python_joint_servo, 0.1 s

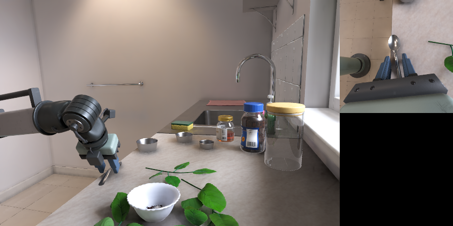R joints 4 98 146 188 35 -105 83, 851 59 22, -10 57 -82, 98 17 0, 32. Camera 1212 -513 288, -29 94 -17, 96 28 -4
arm.servo_j([0.078, 1.704, 0.146, 0.188, 0.613, -1.827, 1.442])
arm.gripper.move(0.032)

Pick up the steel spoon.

arm.servo_j([0.078, 1.701, 0.145, 0.187, 0.611, -1.824, 1.440])
